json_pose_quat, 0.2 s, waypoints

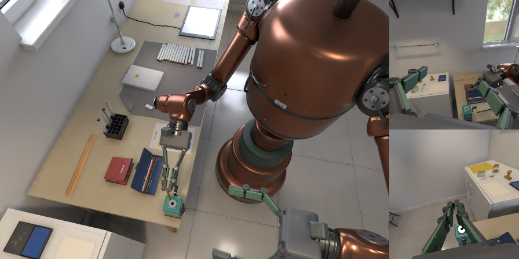R 660 62 293, 63 64 -43, 71 -70 1, 7. L 615 255 515, 64 -75 -18, -76 -57 -32, 138. Camera 708 289 1027, -28 -42 -87, -83 55 0
{"right": {"position": [0.660, 0.062, 0.293], "rotation": [0.202, -0.779, -0.330, -0.493], "gripper": 0.007}, "left": {"position": [0.615, 0.255, 0.515], "rotation": [0.168, 0.634, -0.432, 0.619], "gripper": 0.138}}

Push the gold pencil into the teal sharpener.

{"right": {"position": [0.661, 0.069, 0.282], "rotation": [0.202, -0.779, -0.326, -0.497], "gripper": 0.000}, "left": {"position": [0.615, 0.254, 0.515], "rotation": [0.168, 0.633, -0.432, 0.619]}}
